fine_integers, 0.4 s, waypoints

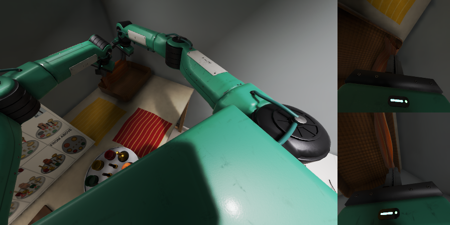R 912 -158 908, 39 25 -89, 75 47 47, 2. L 806 0 908, 39 25 -88, 52 73 44, 2. Base. Head -32 57. Camera 117 -38 1360, 46 -29 -84, -53 -85 0
91181,-15823,90752,13747,24936,6186,187,80551,-30,90776,9088,26373,5446,187,0,0,0,-5547,9962

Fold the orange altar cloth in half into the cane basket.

91051,-15974,90602,13745,24929,6195,0,80334,-120,90658,9081,26369,5452,0,2,8,4,-5547,9962
